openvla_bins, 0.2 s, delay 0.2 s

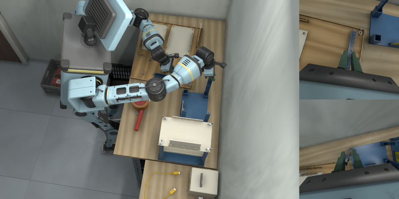R 355 -127 1781, 36 47 80, -15 88 -45, 22. L 158 -170 2008, 53 50 69, -23 86 -45, 13. Base. Camera 1778, -2 -46 -89

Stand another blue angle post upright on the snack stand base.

128 130 133 128 128 128 0 129 133 139 128 129 126 29 128 128 128
